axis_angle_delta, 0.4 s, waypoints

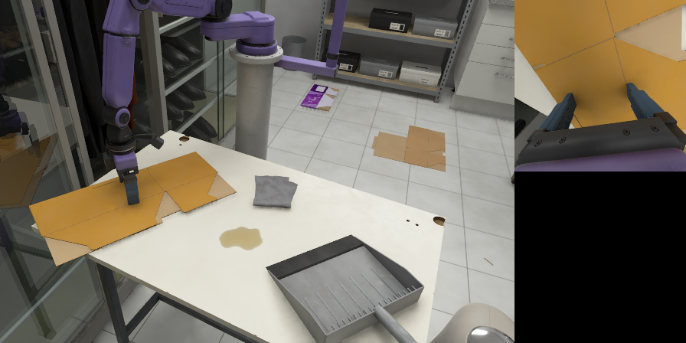R 466 -168 19, 0 0 -100, 67 74 0, 93. Camera 1128 412 677, -77 -26 -58, -36 93 5

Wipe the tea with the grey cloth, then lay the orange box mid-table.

position: -0.7 -0.9 -0.5; rotation: -0.38 0.17 -0.91 0.1; gripper: 9.4
